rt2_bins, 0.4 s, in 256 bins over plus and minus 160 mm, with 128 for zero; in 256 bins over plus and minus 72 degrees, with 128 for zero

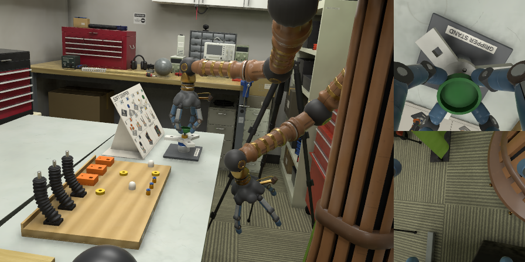R 361 16 620, 5 -52 -85, -13 84 -52, 195, tips 0 -110 179, 109 0 179, 0 109 179, -109 0 179. L 765 143 863, 0 0 -100, -85 -52 0, 54, tips 0 36 178, 36 0 177, 0 -38 178, -37 0 178. Base. Camera -601 907 1311, 82 -50 -28, -50 -86 7

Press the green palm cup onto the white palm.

0 128 128 128 128 128 128 0 128 128 128 128 128 128 128 128 128 128 128 128 127 128 121 128 128 128 204 128 128 128 128 128 128 128 128 128 128 128 128 128 128 128
